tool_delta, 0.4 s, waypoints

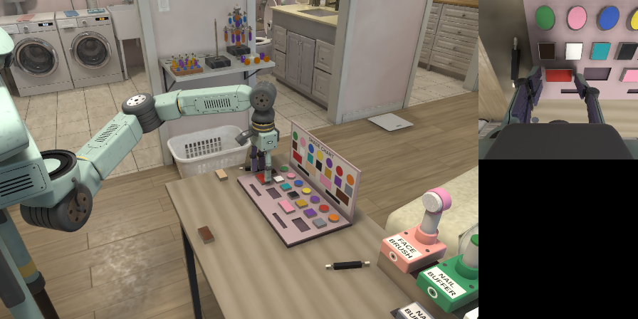R 55 601 918, 0 100 -1, 39 0 -92, 58. Base. Camera 1492, -2 52 85, 100 3 0

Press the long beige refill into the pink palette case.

R468470479500501500506 B500500500
